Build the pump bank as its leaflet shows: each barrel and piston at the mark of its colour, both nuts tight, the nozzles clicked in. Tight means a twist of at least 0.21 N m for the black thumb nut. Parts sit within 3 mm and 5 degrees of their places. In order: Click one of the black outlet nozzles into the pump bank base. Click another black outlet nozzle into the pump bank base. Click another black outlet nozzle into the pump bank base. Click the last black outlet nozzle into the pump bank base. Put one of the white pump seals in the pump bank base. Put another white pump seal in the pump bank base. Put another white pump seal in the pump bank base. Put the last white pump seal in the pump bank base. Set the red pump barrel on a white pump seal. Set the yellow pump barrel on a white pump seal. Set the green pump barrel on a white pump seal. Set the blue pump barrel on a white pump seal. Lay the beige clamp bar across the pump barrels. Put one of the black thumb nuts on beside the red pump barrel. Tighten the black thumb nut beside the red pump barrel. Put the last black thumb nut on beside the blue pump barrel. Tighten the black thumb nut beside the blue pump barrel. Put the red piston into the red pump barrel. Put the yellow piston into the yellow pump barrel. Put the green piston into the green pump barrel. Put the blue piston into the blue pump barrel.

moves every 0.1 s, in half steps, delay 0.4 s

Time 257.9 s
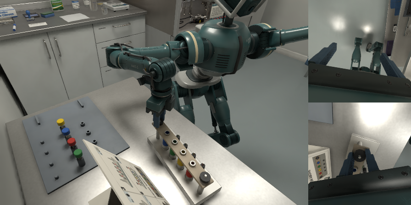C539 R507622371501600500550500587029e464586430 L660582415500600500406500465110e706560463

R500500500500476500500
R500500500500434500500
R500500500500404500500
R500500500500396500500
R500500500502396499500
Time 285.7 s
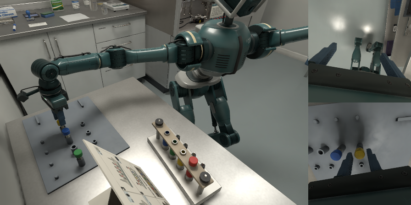C539 R412632379495600494428501570036e460593440 L660582415500600500406500465110e706560463

hold
R502500499499500498465
hold
R500500500
hold
R500490500
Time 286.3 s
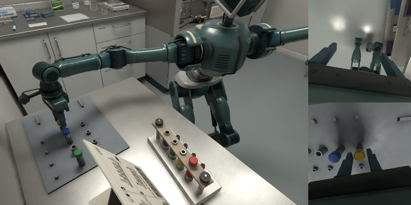C539 R412634379495600494428501570036e460594441 L660582415500600500406500465110e706560463

R500470500
R502446499
R504424498501500502500
R507424497501498502500
R510448498
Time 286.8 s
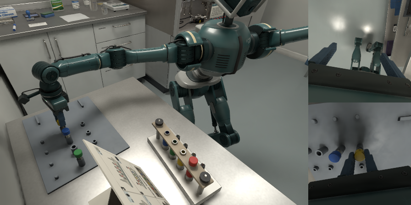C539 R412633379496600494428502570025e460594441 L660582415500600500406500465110e706560463

R512474497
R513482494500498500500
R513482494
R511482495500498500500
R512482497500498500500
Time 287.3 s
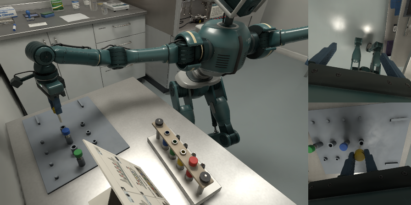C539 R414616379496600494428501569025e462591435 L660582415500600500406500465110e706560463

R512482497500498500500
R512480497500498500500e500490500 Le500500500
R522478490500496500500e499482507
R545474483501494502500e497478517 Le501496502
R564472477500492500500e498476521
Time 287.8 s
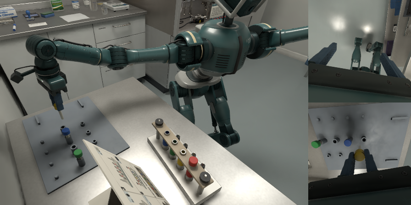C539 R417611377496600494426501568025e462590433 L660582415500600500406500465110e706560463

R581476471500490500500e499482512
R591484469500490500500e500488509
R595492467499490498500e501492502
R597492466499488498500e504494489
R591494469499488498500e505496482
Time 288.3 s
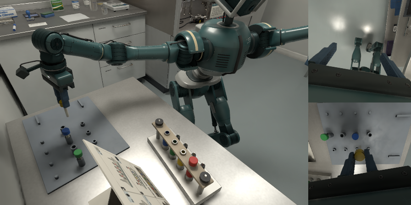C539 R427605374496600494423501564025e462586436 L660582415500600500406500465110e706560463

R583496470500490500500e507496481
R575494472500490500500e510494473
R566494476500490500500e510494473
R558496478499492498500e509484481
R556496478499492498500e509460491
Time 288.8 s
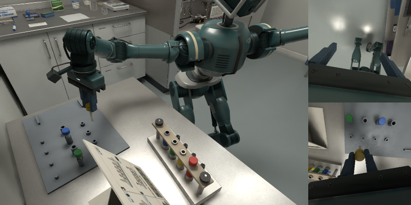C539 R452602365496600493417501556025e462584435 L660582415500600500406500465110e706560463

R569494477500492500500e515430500
R586494471500490500500e525416493
R597494466499488498500e533424480
R599494465499486498500
R597494466499488498500
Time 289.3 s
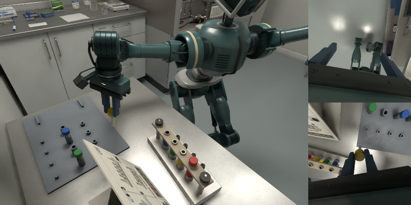C539 R470601359497600493413501549025e465579430 L660582415500600500406500465110e706560463

R599494465499488498500
R599492465499488498500
R597492466499490498500
R591500469497492499500
R581510471498492501500e548486460
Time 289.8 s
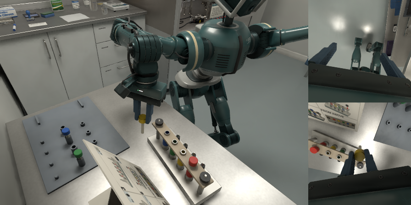C539 R496599350497600493408500540025e474559424 L660582415500600500406500465110e706560463

R560522477500494500500
R533532485499498498500
R513526494
R502512499
hold
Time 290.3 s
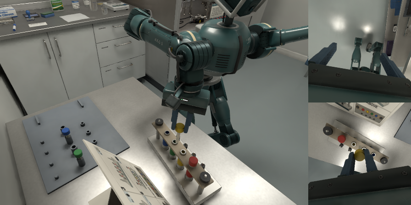C539 R521599341498600493405500531025e489549412 L660582415500600500406500465110e706560463

hold
R496506500
R491514500
R493518499
R497518499
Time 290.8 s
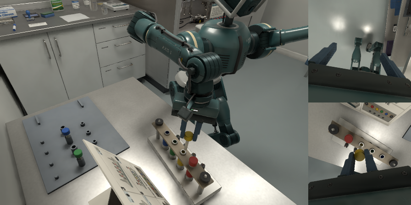C539 R526604339499600492405501530025e491550409 L660582415500600500406500465110e706560463

R500524500
R498530501
R498534501
R500536500
R500536500
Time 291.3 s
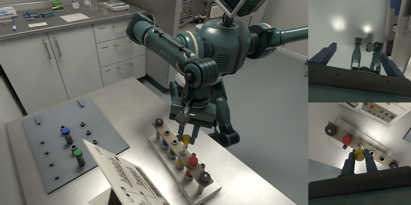C539 R525608339498600492405501530025e490552409 L660582415500600500406500465110e706560463

R500534500500498500500
R500526500
R500516500
hold
hold
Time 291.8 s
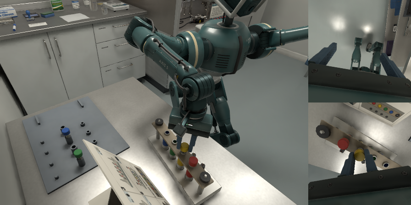C539 R525618339498600492405501530025e489554408 L660582415500600500406500465110e706560463

hold
hold
R500502500500500500514
R500502500500500500511
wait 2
R498488501
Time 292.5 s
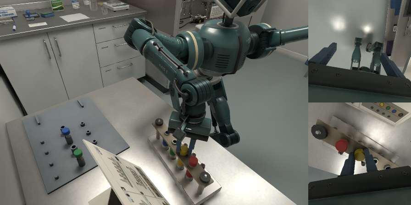C539 R525621339498600492404501530025e488556407 L660582415500600500406500465110e706560463

R498466501
R487450500500502500500
R462446500500506500500
R436456501500510500500
R413472503500512500500
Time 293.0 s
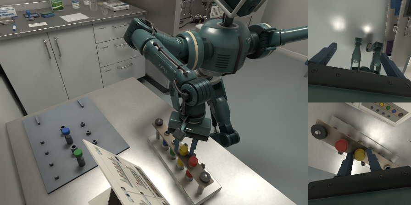C539 R525620339498600492404501530036e488556408 L660582415500600500406500465110e706560463

R401484504501514502500
R396494504501516502500
R395500502500518500500
R395504502500518500500
R395506502501518502500
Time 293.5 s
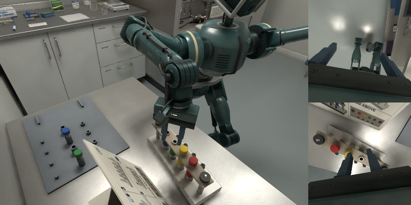C539 R511608340498600492407501536036e483555413 L660582415500600500406500465110e706560463

R396508504501518502500
R396508504498518501500
R395512502499518503500
R397518501501516502500
R402526501500516500500
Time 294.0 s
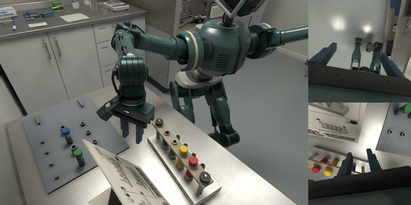C539 R482609341497600493414501551036e475563419 L660582415500600500406500465110e706560463

R408536501500514500500
R419548500501512502500
R440554499499510503500
R466550498
R485536500500502500500
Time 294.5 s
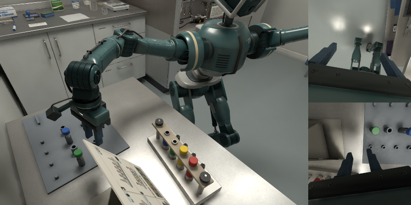C539 R454614342497600494423502564036e473568418 L660582415500600500406500465110e706560463

R496516500
hold
hold
hold
hold
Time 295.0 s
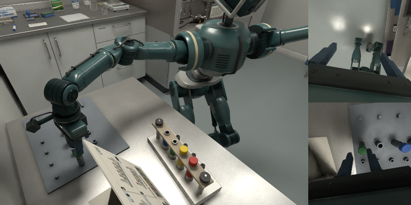C539 R440626343496600494428501570036e474573414 L660582415500600500406500465110e706560463

R499508507
R497516512
R496528511
R499532503
R500528500
R500518500
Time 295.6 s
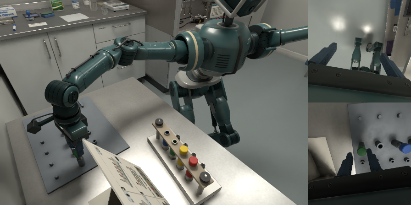C539 R439628344496600494428501570036e473574415 L660582415500600500406500465110e706560463

hold
R500502500
hold
hold
R500500500500500500465
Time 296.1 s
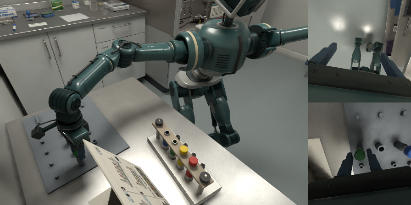C539 R439634345496600494428501570036e471577417 L660582415500600500406500465110e706560463

hold
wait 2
R500496500
R500476500
R500452500
R504426500498498501500
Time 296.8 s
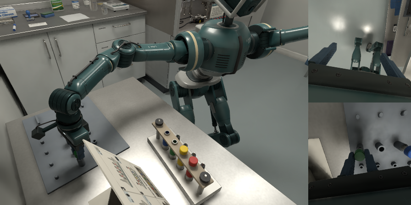C539 R439634345496600494428501570025e471577417 L660582415500600500406500465110e706560463

R513410500500496500500
R532412503500492500500
R554422503501488502500
R574440508501486502500
R590460509500484500500
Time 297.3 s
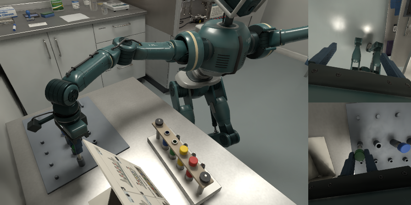C539 R439624345496600494428501569025e472574417 L660582415500600500406500465110e706560463

R599480509501482497500
R605490509501482497500e495492513
R607494508501482497500
R607496508499482498500
R605496509499482498500
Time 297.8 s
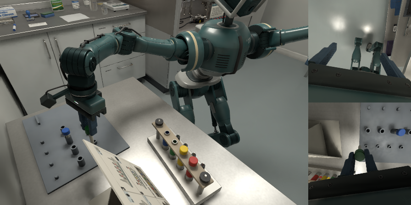C539 R456605346495600493420501560025e472567422 L660582415500600500406500465110e706560463

R607496508501482497500
R607496508502482499500
R606496506502484499500
R602498506501486497500
R593502506501488497500
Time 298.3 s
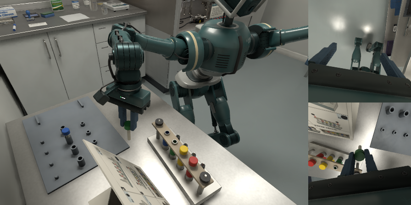C539 R485603348497600492411501546025e472564424 L660582415500600500406500465110e706560463

R571512505499492498500
R543522502
R521518502
hold
hold
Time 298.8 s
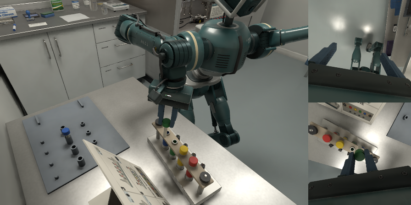C539 R513601349498600492405500532025e479555419 L660582415500600500406500465110e706560463

hold
R501508497
R503514497
R504516498
R502518499
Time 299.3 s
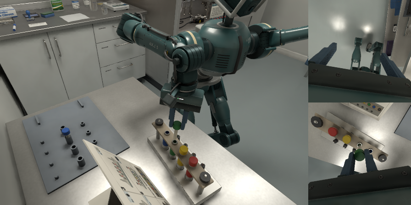C539 R519604350499600492405501531025e481554418 L660582415500600500406500465110e706560463

R500524500
R500532500
R500536500
R500534500
R500534500
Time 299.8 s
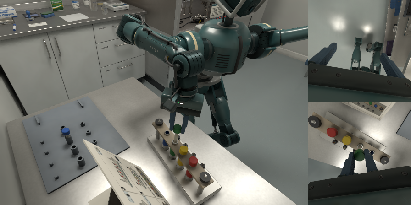C539 R519608349498600492405501531025e481555417 L660582415500600500406500465110e706560463

R500534500
R500526500
R500516500
hold
hold
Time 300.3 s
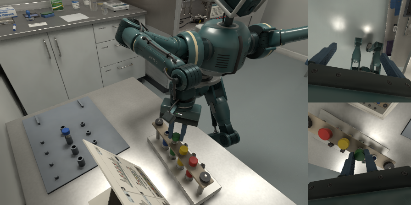C539 R519618349498600492405501531025e479558416 L660582415500600500406500465110e706560463

hold
hold
R500502500500500500515
R500502500500500500511
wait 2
R500488500
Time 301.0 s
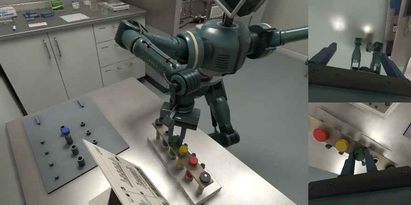C539 R519621349498600492405501531025e479559416 L660582415500600500406500465110e706560463

R498466501
R484456503
R459460508500504500500
R433472511502508499500
R410486515500512500500
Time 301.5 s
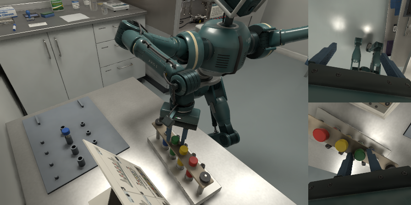C539 R519620349498600492405501531036e479559416 L660582415500600500406500465110e706560463

R398498518500514500500
R397506521500514500500
R411508517501512502500e467590520
R439508511501508502500e483584501
R458506509501506502500e494580487
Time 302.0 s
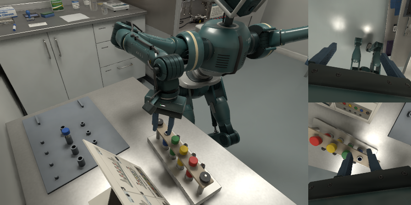C539 R505612352499600492407502536036e472564423 L660582415500600500406500465110e706560463

R466504507501506502500e502568486
R465504505501506502500e500544496 Le499500498
R461504507501506502500e498522505 Le498500496
R458506509501508502500e494512511
R455506508501508502500e493508514
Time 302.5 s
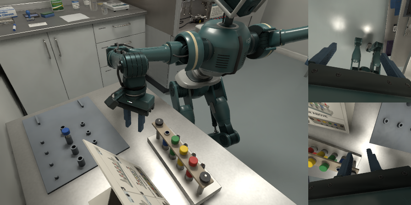C539 R485613356499600492411502545036e465588426 L660582415500600500406500465110e706560463

R453504508500508500500e493508514
R451504509500508500500e493506514
R435506512500510500500e492506517
R415510515498512501500e492508517
R400512518501514502500e496510515
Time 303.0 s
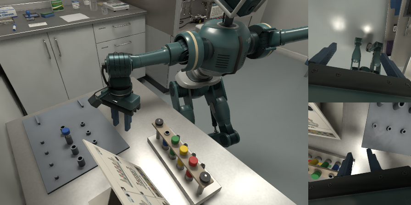C539 R474615358498600493414501551036e464595427 L660582415500600500406500465110e706560463

R398510518501516502500e497504508
R398510518500516500500
R398514518500514500500
R404520516499512503500
R412528514499510503500
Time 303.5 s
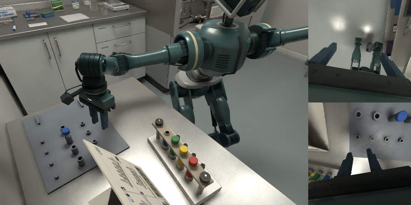C539 R453617363497600494420502560036e463597432 L660582415500600500406500465110e706560463

R435534512501508502500
R463536506
R483526501
hold
hold
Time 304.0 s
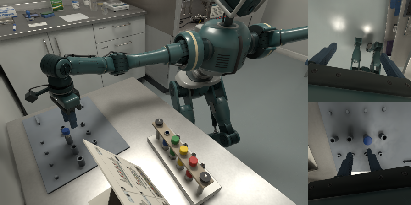C539 R426623368497600494428502569036e463596431 L660582415500600500406500465110e706560463

hold
R497508499
R495518498
R497524499
R500526500
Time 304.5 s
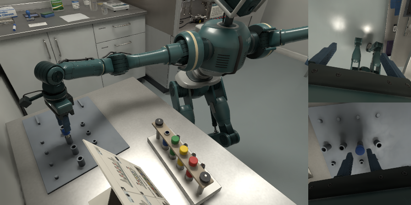C539 R421628369496600495429501571036e463596431 L660582415500600500406500465110e706560463

R500522500
R500516500
R500508500
hold
hold
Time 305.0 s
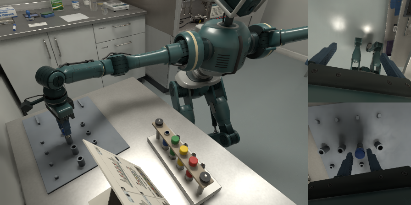C539 R421633369496600494429501571036e463598432 L660582415500600500406500465110e706560463

hold
R502500499500500500465
hold
R500500500
hold
hold
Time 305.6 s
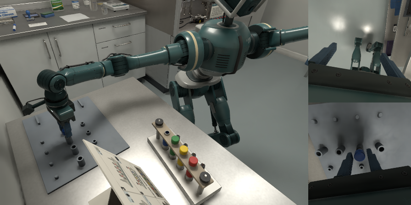C539 R421635369496600494429501571036e463599433 L660582415500600500406500465110e706560463

hold
R500488500
R500466500
R502442499
R505422497500498500500
R520416491500496500500
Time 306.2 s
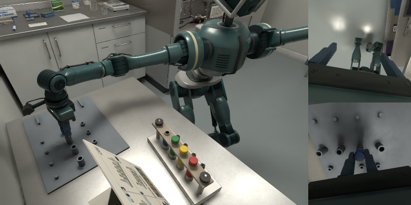C539 R421635369496600494429501571025e463599433 L660582415500600500406500465110e706560463

R542422481501492502500
R561438470501488502500
R577456462500488500500
R587472460499488498500
R592484460499486498500
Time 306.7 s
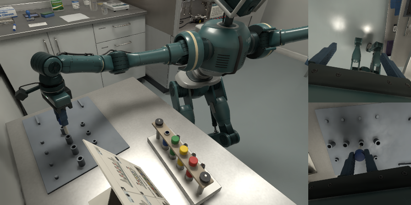C539 R423619368497600494428502570025e464592428 L660582415500600500406500465110e706560463

R594488465499484498500
R597488471499486498500
R599488476500486500500
R600488482500484500500
R600490491501484497500
